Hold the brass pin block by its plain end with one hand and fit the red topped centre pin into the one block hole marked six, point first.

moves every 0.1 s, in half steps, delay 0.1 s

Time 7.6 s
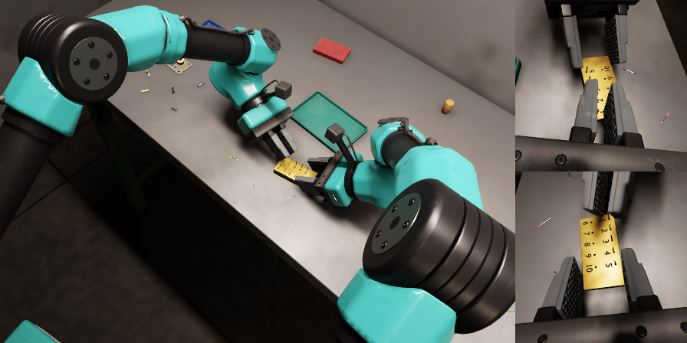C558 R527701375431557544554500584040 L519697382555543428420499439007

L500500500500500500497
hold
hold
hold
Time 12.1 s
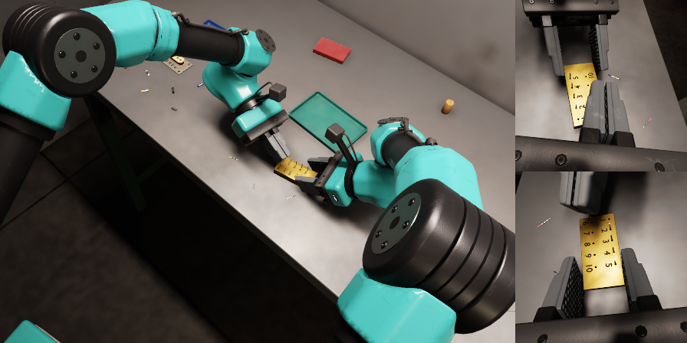C558 R527701375431557544554500584040 L516694378555542427420499439001

hold
hold
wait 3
L500504500
L499506502
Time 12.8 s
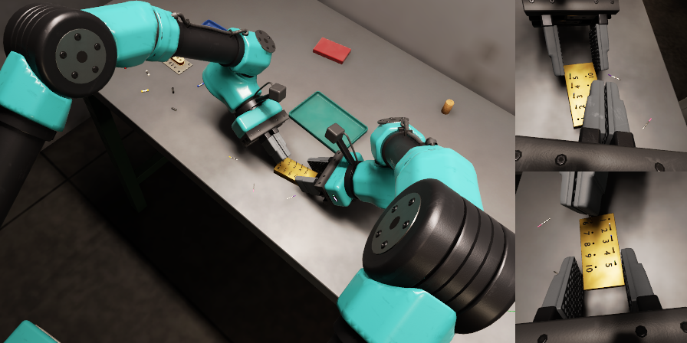C558 R527701375431557544554500584040 L516694378555541427420499439001

L499506502
L500502500
hold
hold
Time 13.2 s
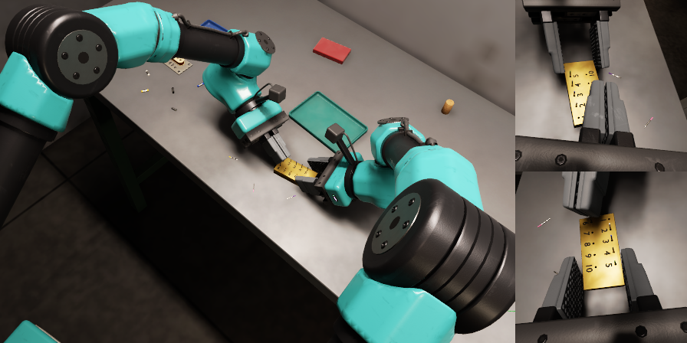C558 R527701375431557544554500584040 L516695378555541427420499439001

L500498500
L500496500502500501500
L500494500
L501496498502500501500
L501498498
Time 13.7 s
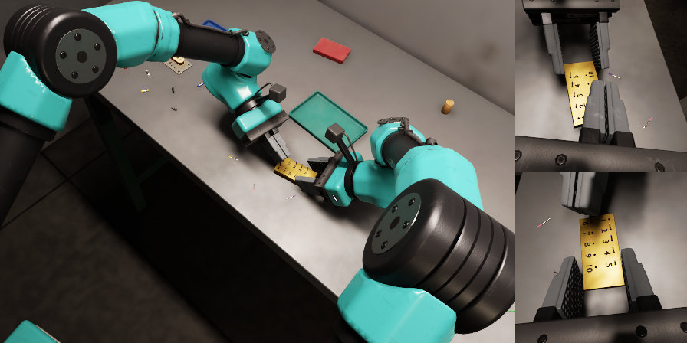C558 R527701375431557544554500584040 L516694378555542427420499439001

hold
hold
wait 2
L500504500
L499506502
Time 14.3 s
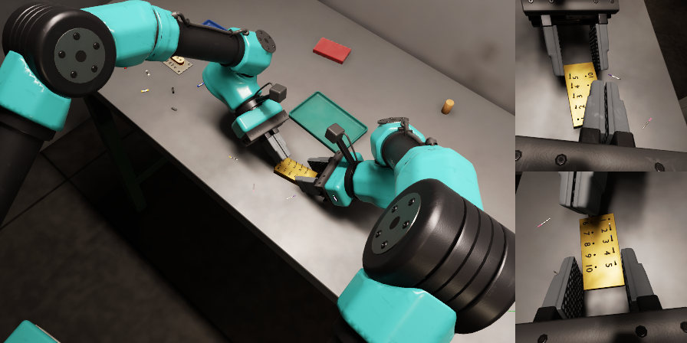C558 R527701375431557544554500584040 L516694378555542428420499439001

hold
L500502500
hold
hold
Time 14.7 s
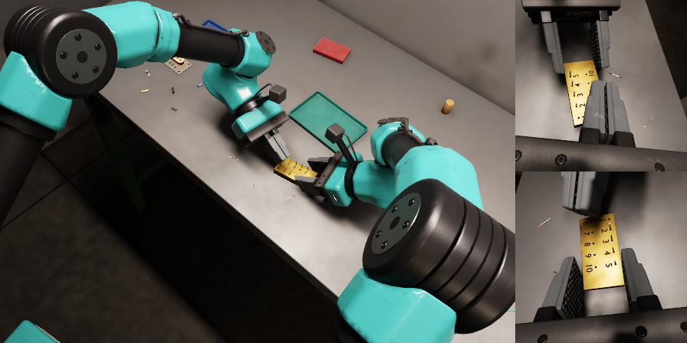C558 R527701375431557544554500584040 L516695378555542428420499439001

hold
L500502500
L499504502
L499506502
L500506500
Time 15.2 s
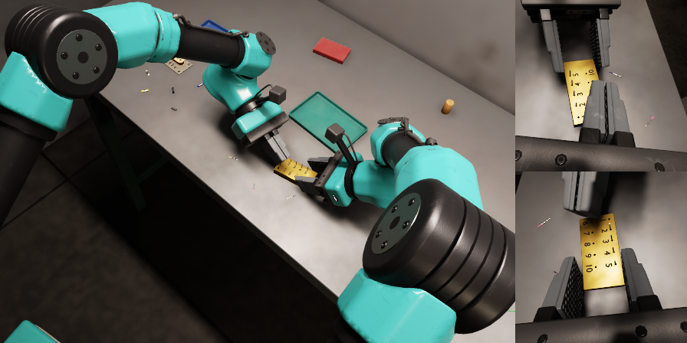C558 R527701375431557544554500584040 L516696378555542428420499439001

L500506500
L500508500
hold
hold
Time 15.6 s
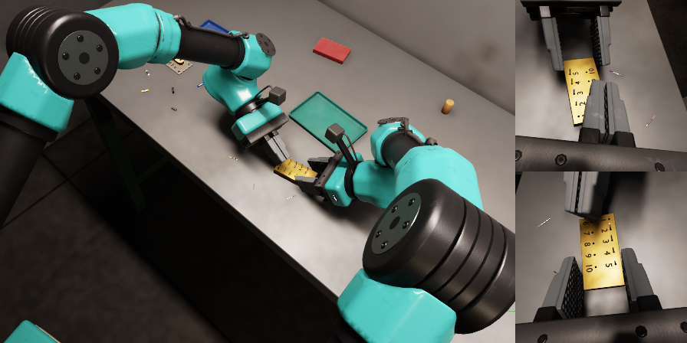C558 R527701375431557544554500584040 L516696378555542428420499439001

hold
L500502500500500500511
hold
hold
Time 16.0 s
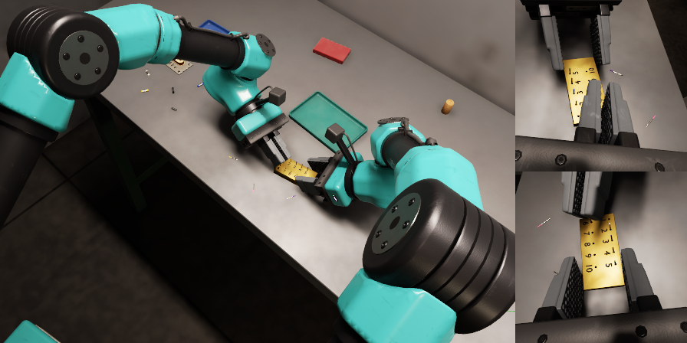C558 R527701375431557544554500584040 L516697378555542427420499439010

hold
R500500500500500500522 L500498500
L500492500
R500498500 L500486500
R500496500 L500480500
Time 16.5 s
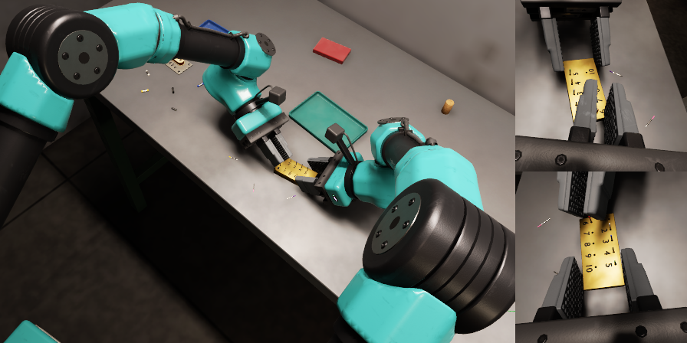C558 R527701375431557544554500584040 L516696378555542428420499439012

R500486500 L499474502
R502470499 L497468503
R507452496 L492458506500500500533
R517434490 L486444515
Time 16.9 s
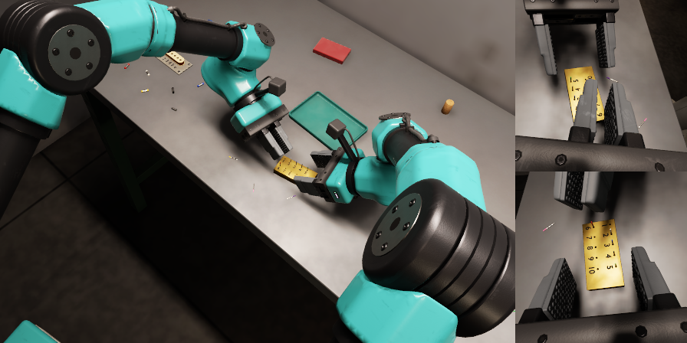C558 R527698375431557544554500584058 L516691378555542428420499439012

R525432484 L479440523
R532440480 L474448528
R532456480 L474464528
R529470483 L477474523
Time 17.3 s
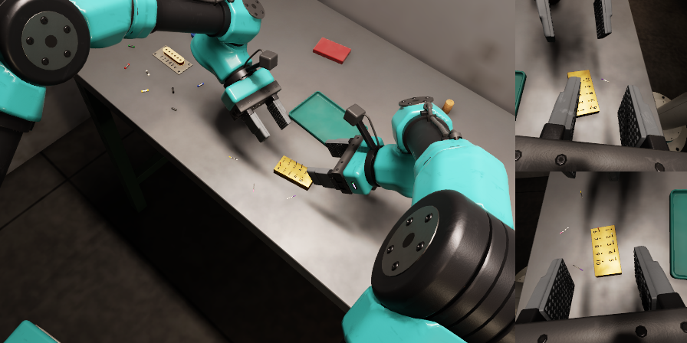C558 R533683371431557544554499584062 L511678384555542428420499439044

R518484488 L486486515
R507492496 L495494505
hold
R500500500
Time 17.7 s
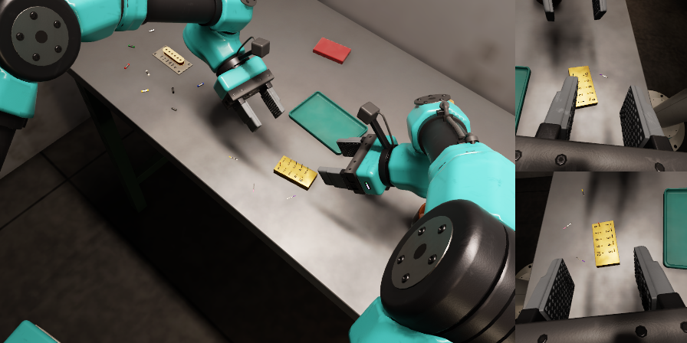C558 R536680369431557544554500584062 L508675386555542428420499439045

hold
hold
hold
hold
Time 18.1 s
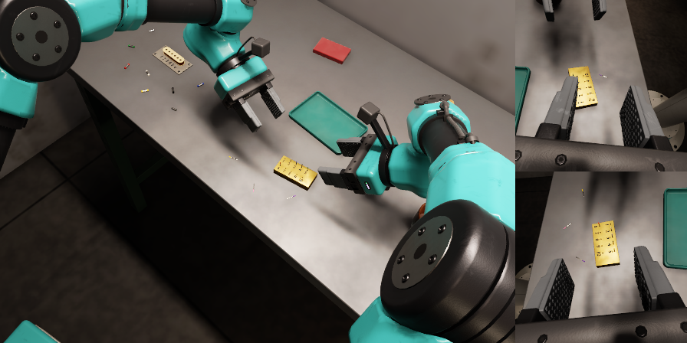C558 R536680369431557544554500584062 L509675386555542428420499439045

hold
hold
hold
hold
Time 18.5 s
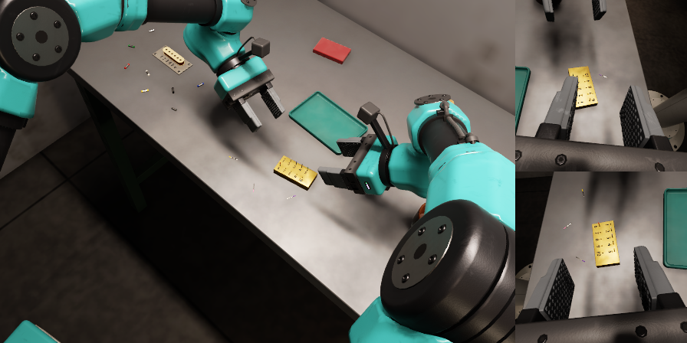C558 R536680369431557544554500584062 L509675386555542428420499439045

done
